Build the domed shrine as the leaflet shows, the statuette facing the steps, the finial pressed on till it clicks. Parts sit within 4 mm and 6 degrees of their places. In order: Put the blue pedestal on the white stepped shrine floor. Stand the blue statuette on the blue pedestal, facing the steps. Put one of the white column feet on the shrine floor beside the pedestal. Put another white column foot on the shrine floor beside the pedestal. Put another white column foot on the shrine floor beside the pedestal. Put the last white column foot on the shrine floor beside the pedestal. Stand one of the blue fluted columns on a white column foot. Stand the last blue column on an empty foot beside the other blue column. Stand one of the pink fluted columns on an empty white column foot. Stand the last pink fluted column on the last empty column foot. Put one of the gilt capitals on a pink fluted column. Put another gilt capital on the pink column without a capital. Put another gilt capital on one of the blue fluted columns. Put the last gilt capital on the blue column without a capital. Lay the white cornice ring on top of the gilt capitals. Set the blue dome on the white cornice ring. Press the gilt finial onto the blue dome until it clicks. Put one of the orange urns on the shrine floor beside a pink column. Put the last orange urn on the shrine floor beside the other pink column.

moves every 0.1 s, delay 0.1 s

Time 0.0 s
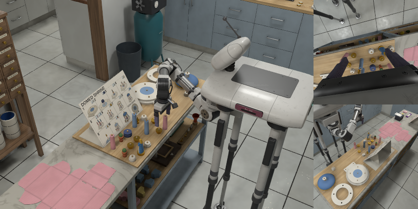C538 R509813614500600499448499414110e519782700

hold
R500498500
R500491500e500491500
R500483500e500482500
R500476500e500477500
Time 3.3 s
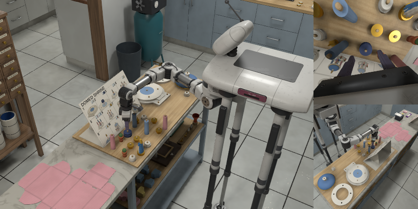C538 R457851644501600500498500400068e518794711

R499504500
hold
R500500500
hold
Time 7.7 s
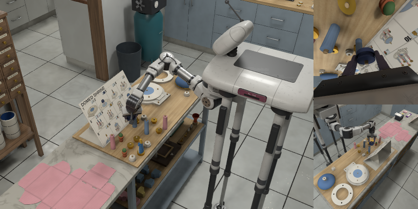C538 R461840655487587548403500475051e514772702

R512475549
R514483557e546493533
R514487559e546503533
R513491558e546506530
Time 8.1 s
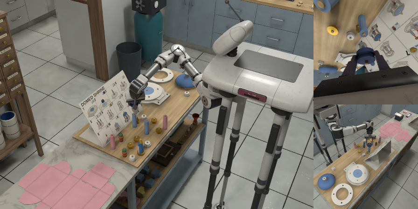C538 R466829676488587548403500475051e530766714

R513494559
R514498559
R515501560
R514506559
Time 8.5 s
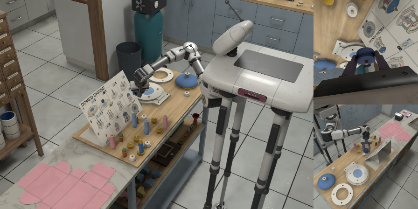C538 R472827701488587548403500475051e550767725

R514509559
R513513558
R513516557e533514509
R513520556e530518508
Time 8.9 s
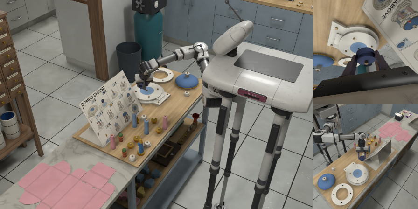C538 R477832726488587548403500475051e567770730

R513523554
R511525546
R508527536
R505526520
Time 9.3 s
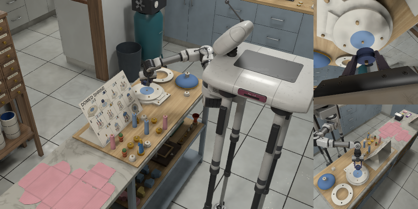C538 R482842748488587548403500475051e578777733

R502522508
R500512501
hold
hold
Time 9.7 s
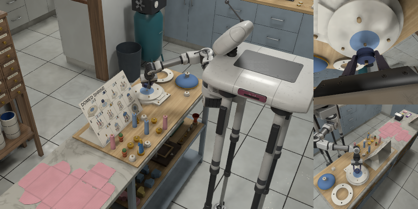C538 R483850752488586549403501476051e579782734

hold
hold
R499509500
R498517501
R498519501
